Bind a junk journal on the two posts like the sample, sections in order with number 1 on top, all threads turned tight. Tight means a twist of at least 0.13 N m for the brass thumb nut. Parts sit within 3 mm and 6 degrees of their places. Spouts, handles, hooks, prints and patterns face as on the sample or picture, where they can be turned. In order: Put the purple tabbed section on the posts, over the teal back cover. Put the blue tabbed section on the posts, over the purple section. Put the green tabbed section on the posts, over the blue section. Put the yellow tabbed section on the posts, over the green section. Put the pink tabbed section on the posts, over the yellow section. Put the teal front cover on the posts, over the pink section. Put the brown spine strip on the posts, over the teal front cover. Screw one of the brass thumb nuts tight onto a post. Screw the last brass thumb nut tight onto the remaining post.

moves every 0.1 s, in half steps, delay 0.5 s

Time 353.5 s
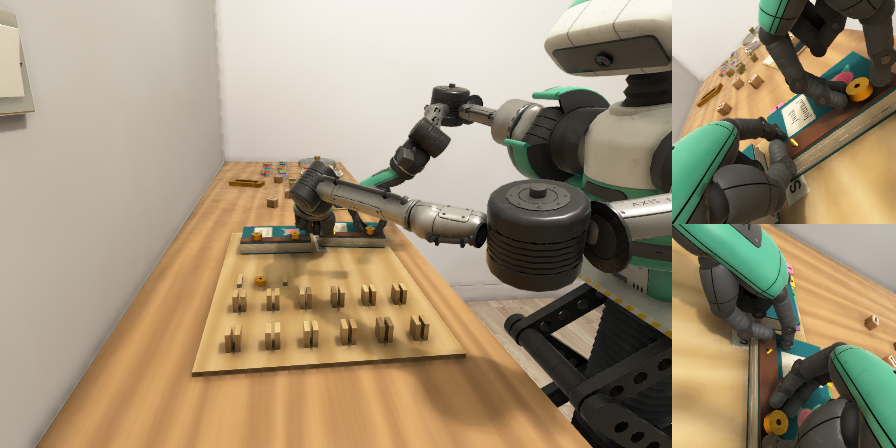C519 R520570451500600501405499530021t514528624i523565625m506564624r490542556l478542551e573509521 L494577440499596526505526404000t533422595i529390621m505460564r490463558l478462554e555536350

R499500502497408500500r500500502
R497498500498408499500
R498500499498406499500r500500502l500500501e454478488
R498500499498400499500r500500502
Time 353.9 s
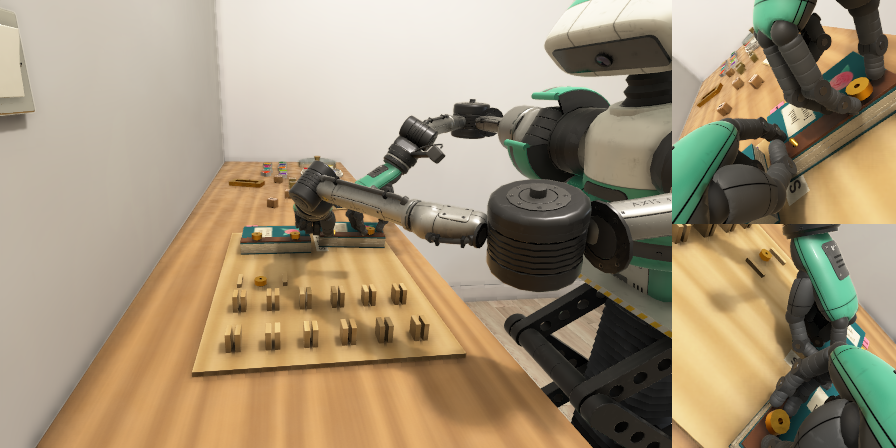C519 R521570451499600502410500457024t515527624i524566625m506566625r490540562l479539556e591518531 L494577440499596526505526404000t533422595i529390621m505460564r490463558l478462554e555536350

R499498502498396499500e426466469
R499500502498394499500l501499501
R497500500500394500500
R498500499500394500500e418480443
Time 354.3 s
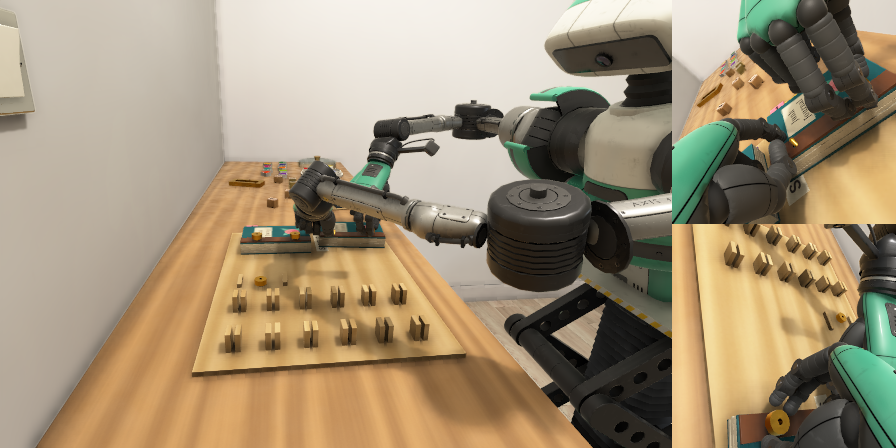C519 R521570451499600501458501409024t515527624i524566626m506567625r490540564l478540558e592519531 L494577440499596526505526404000t533422595i529390622m505460564r490463558l478462554e555536349

R500500500500394500500 Li499508502
R499500502500394500500e430484434
R499502502502394501500
R500502500502394501500
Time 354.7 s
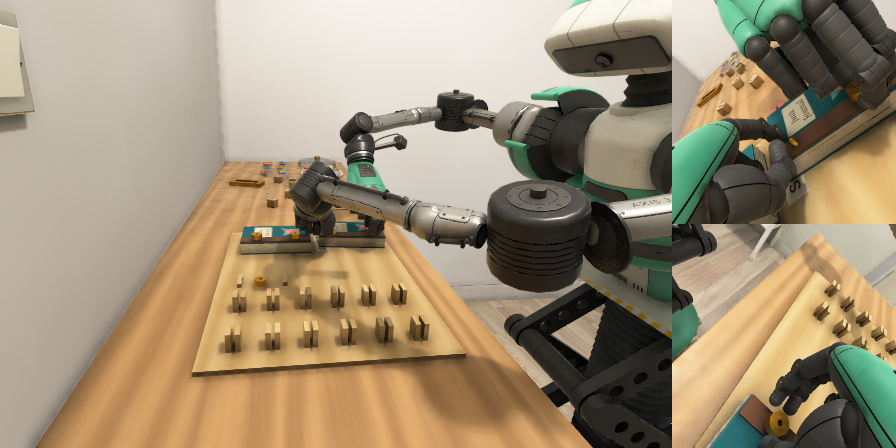C519 R521570452499600500523501403024t515527624i524566626m506567625r490540566l478539559e578513524 L494577440499596526505526404000t533422595i529390622m505460564r490463558l478462554e555536349

R500502500503410500500e464490452
R499500502503450500500
hold
hold
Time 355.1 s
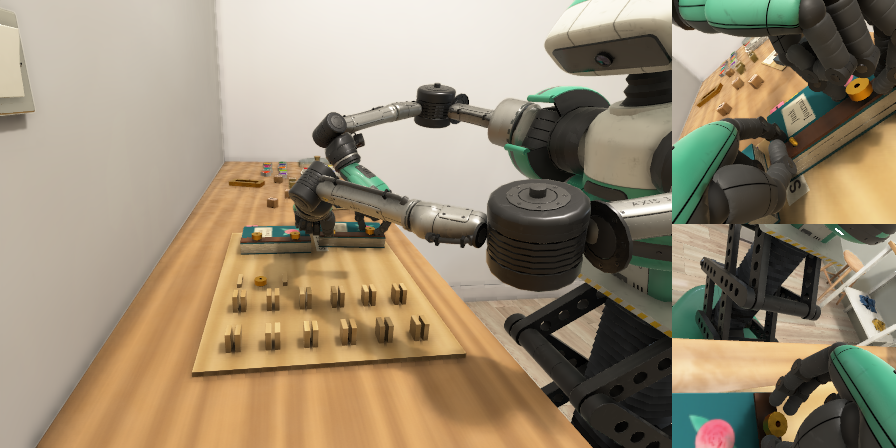C519 R520570452499600499590501457024t515527624i524566626m506567625r490540566l479539560e562509512 L494577440499596526505526404000t533422595i529390621m505460564r490463558l478462554e555536350

hold
Li499508503
R498502499
R497502500
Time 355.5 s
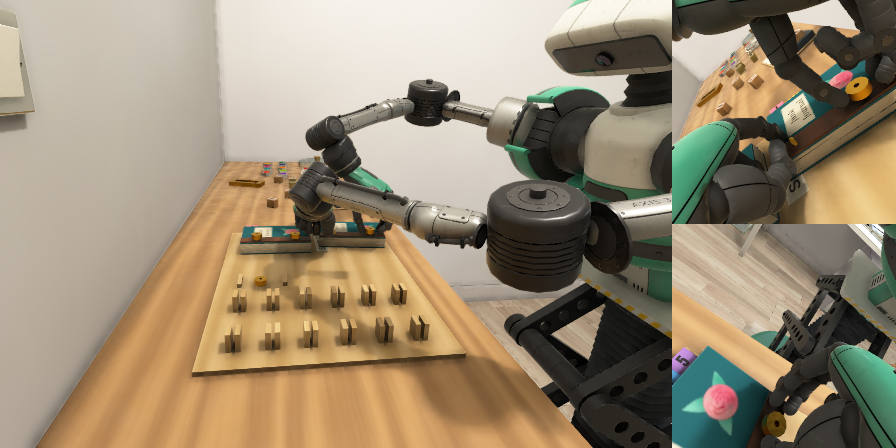C519 R521570451499600500600501508024t515527624i524566626m506567625r490540566l479539560e554507503 L494577440499596526505526404000t533422595i529390621m505460564r490463558l478462554e555536350

hold
hold
Rt500501500i500497500m500499500
R500502500t500505500i500494500m500496500
Rm500496500
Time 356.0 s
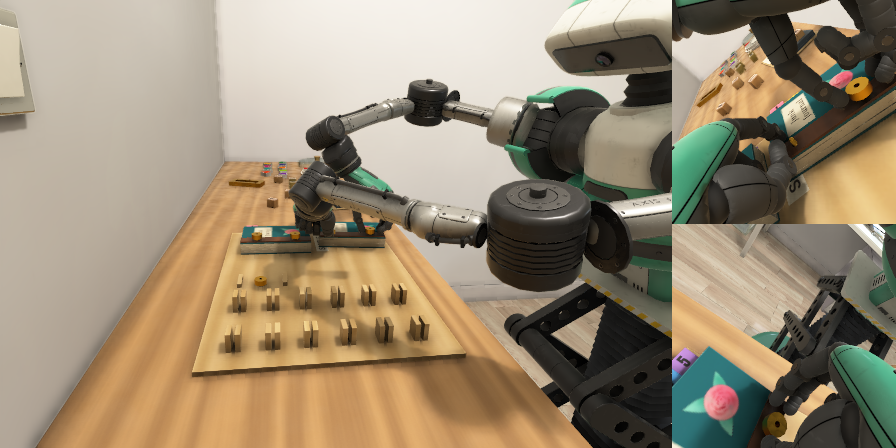C519 R521570451499600500600501508024t515527624i524566626m506567625r490540566l479539560e554507502 L494577440499596526505526404000t533422595i529390621m505460564r490463558l478462554e555536350

R498500499500508500500t500502500m500496500
R498500499500544500500t500504499i500498499m500500499
R499500502500582500500t501509497i499496498m500498498r500501498l500500498e530506540 Li499509503
R499500502500602500500m500499499r500500497l501500497
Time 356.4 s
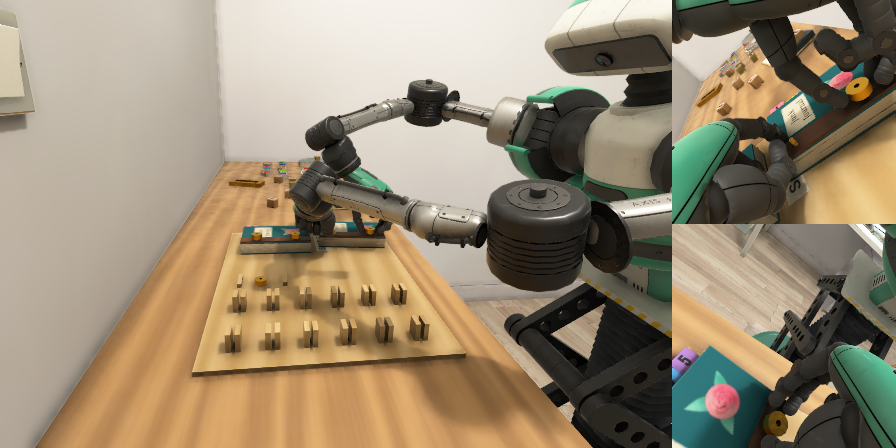C519 R520570452499600500600501508023t515528624i524565626m506566625r490540566l479539560e554507502 L494577440499596526505526404000t533422595i529390621m505460564r490463558l478462554e555536350

R500500500498606499500t502509498i499496499m500498500r500500497
R500500500497606500500t502510497i499495498m500497499r500500497l501500497e567508564
R500500500499606502500t502511497i499494498r500500497
R500500500500606500500t503513496i499493497m499496498r500500497l500500498
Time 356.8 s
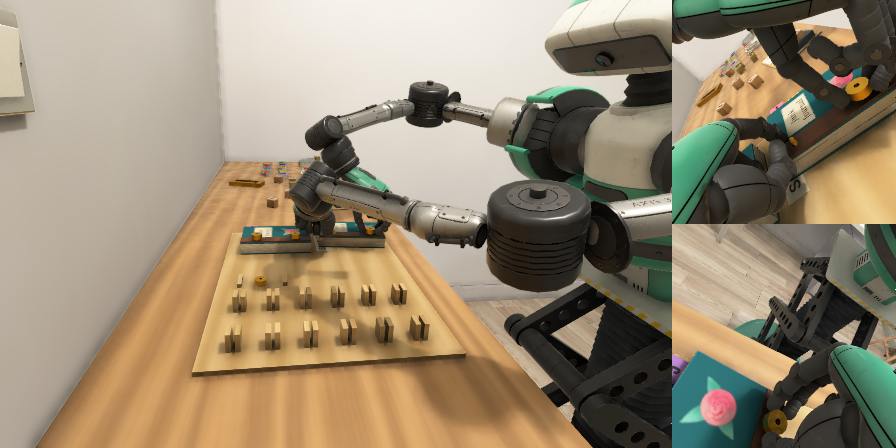C519 R520570451499600500599501485016t514530624i524561625m506562624r490540566l479539560e555508504 L494577440499596526505526404000t533422595i529390621m505460564r490463558l478462554e555536350

R500500500500606500500i499492498r500500497l500500498
R500500500499606502500t503514496i498491498m500495499l500500498
R500500500499604502500r500501498l500501498
R498500499498598499500 Li499508503
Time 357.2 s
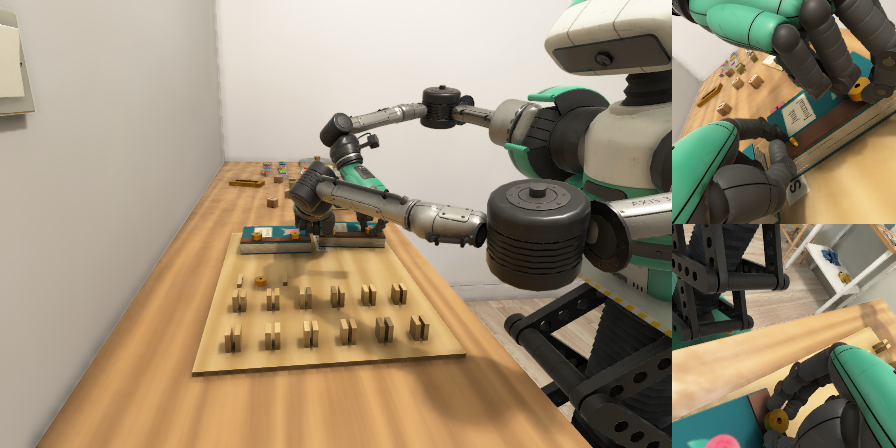C519 R520571452499600501559501419014t514532624i524561625m507561624r490540562l480539556e566510516 L494577440499596526505526404000t533422595i529391622m505460564r490463558l478462554e555536350

R498500499498594499500 Li500508503
R498500499500594500500i499491497m499495498r499501499l500501499
R498500499500594500500
R499500502500594500500 Li499507502
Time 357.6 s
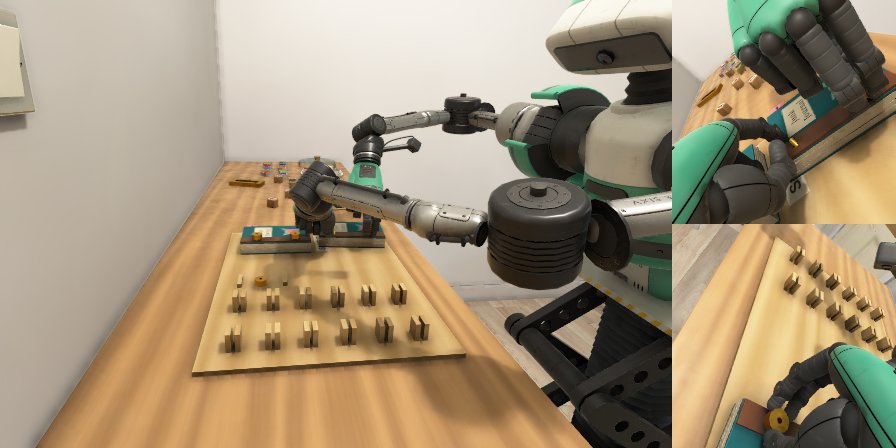C519 R520571452499600501484501401013t515532624i524560625m506561624r491540559l479539553e584515528 L494577440499596526505526404000t533422595i529391622m505460564r490463558l478462554e555536350

R499502502502594501500t503513496i498493497m500496498r500501499l500501499
R497502500503598500500t502512496
R497500500501602498500r500501499e407460460
R497500500501606498500t502514495i499492497r500501499
